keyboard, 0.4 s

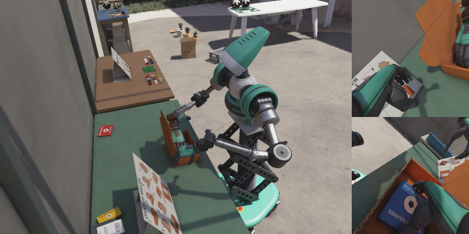R -54 1101 1373, 0 100 -2, 29 -2 -96, 96, tips 15 -17 120, 22 114 118, 4 112 123, -13 112 119, -28 106 101. L -40 959 1095, -21 97 7, 95 22 -23, 47, tips 15 -16 125, 21 -78 126, 4 -78 126, -13 -78 121, -28 -80 109. Base. Camera 1122, -4 53 85, 100 8 0

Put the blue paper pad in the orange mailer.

R> f9 thumb 1 -2 0 middle 0 3 0 L> x1
